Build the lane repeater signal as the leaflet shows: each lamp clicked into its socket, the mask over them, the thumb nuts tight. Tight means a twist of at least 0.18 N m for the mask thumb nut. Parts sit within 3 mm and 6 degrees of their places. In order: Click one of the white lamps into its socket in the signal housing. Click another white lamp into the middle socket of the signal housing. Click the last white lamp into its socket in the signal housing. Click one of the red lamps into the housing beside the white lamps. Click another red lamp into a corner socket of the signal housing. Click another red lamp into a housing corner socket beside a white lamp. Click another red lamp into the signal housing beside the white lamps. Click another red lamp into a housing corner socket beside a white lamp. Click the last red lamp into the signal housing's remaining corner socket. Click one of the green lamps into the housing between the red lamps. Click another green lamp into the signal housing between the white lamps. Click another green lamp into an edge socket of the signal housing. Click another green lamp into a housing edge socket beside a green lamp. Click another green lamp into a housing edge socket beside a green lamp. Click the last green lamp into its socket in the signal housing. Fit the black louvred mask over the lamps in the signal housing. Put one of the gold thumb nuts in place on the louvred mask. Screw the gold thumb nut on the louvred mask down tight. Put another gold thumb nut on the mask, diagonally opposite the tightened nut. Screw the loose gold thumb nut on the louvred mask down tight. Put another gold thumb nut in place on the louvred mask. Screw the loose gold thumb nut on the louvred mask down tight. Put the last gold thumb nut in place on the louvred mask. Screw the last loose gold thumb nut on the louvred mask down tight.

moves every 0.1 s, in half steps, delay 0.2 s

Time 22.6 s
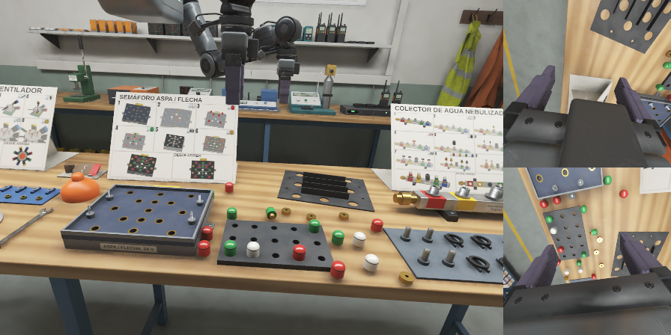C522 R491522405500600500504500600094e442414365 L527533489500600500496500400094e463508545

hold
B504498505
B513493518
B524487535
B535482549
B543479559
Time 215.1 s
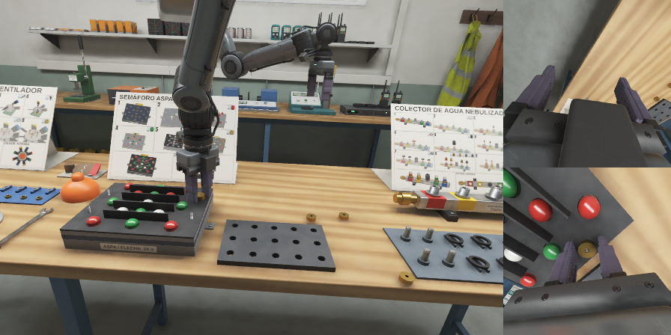C522 R469584405500600500540500592034e493457356 L563533515500600500530500405094e484508545

R500500500500394500500
R500500500500396500500
R498500499500396500500
R500500500500394500500
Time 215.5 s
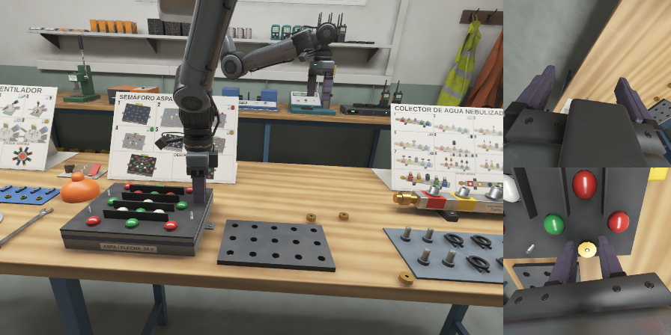C522 R469584405500600500471500596034e494458356 L563533515500600500530500405094e484508545

R500500500500394500500
R500500500500396500500
R500500500500396500500
R500500500500394500500
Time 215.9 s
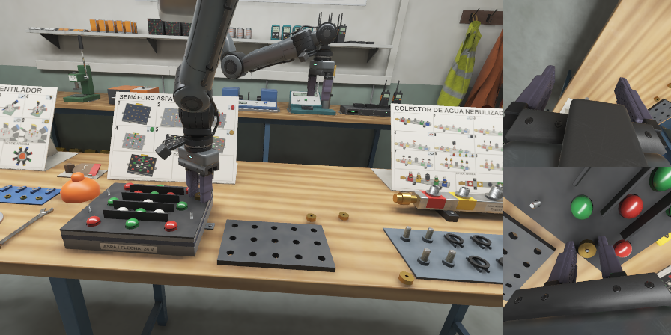C522 R469584405500600500411500545034e494458356 L563533515500600500530500405094e484508545

R500500500500394500500
R500500500500396500500
R500500500500396500500
R500500500500394500500
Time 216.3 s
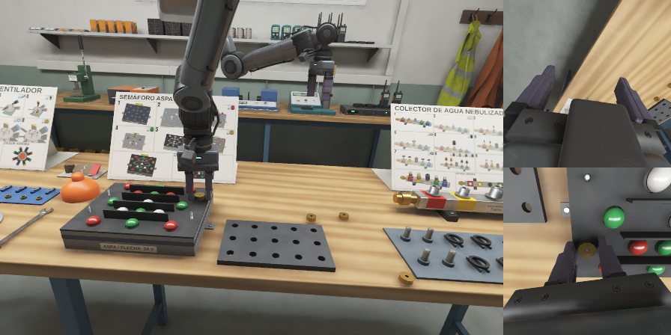C522 R469584405500600500406500467034e495458356 L563533515500600500530500405094e484508545

R500500500502394501500
R500500500502396501500
R500500500501396498500
R500500500501396498500
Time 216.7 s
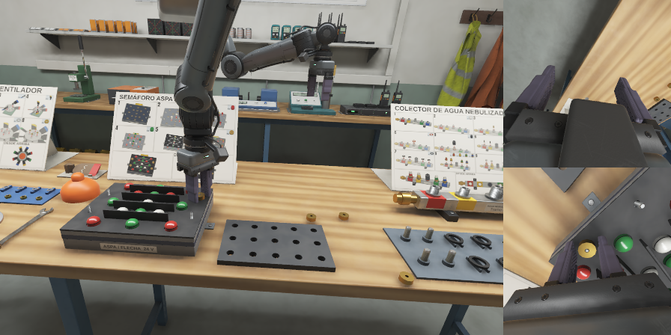C522 R469584405499600500459500409034e495458356 L563533515500600500530500405094e484508545

R500500500500394500500
R500500500500394500500
R500500500500396500500
R500500500500396500500
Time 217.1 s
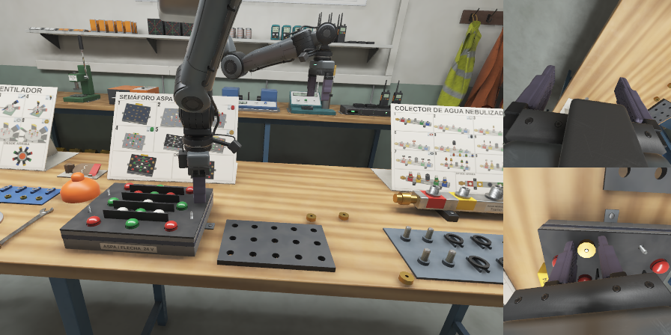C522 R469584405500600500537500407034e496458357 L563533515500600500530500405094e484508545

R500500500500402500500
R500500500500440500500e510502503
R500500500500480500500
hold
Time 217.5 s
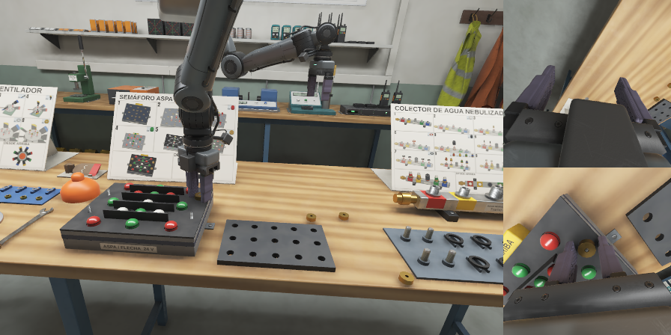C522 R469584405500600499586500449034e497458357 L563533515500600500530500405094e484508545

R497500500502500501466
hold
hold
hold
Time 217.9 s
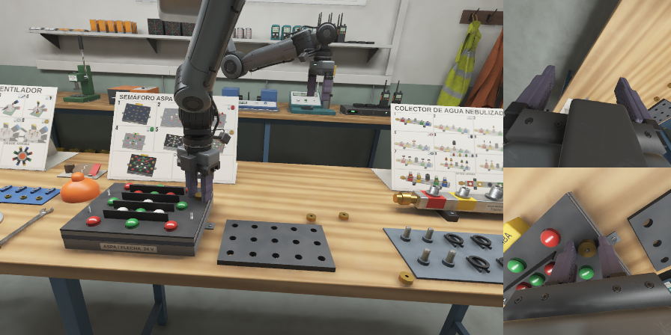C522 R469584405500600500587500451034e497458357 L563533515500600500530500405094e484508545

hold
hold
R500500500500508500500
R500500500500544500500
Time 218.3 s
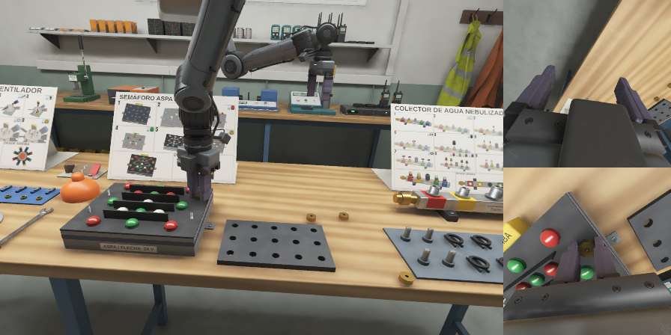C522 R469584405500600500587500451024e497458357 L563533515500600500530500405094e484508545

R500500500500584500500
R500500500500602500500
R500500500500604500500
R500500500499606502500
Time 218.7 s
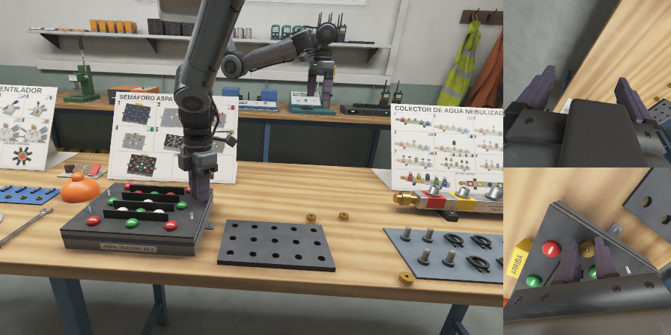C522 R469584405500600500550500413024e497458357 L563533515500600500530500405094e484508545

R500500500499606502500
R501500498500604500500
R501500498498604499500
R501500498497606500500
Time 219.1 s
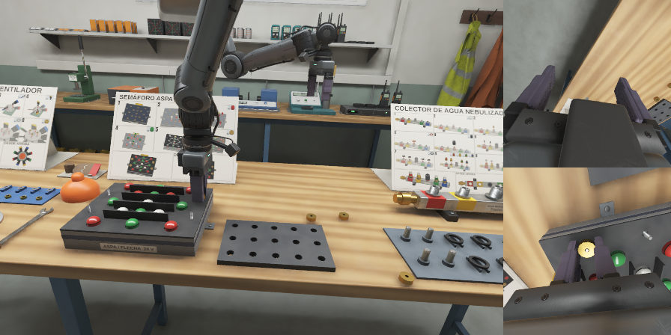C522 R469584405500600500472500404024e496458357 L563533515500600500530500405094e484508545

R501500498499606502500
R501500498499604502500
R501500498499604502500
R501500498499606502500
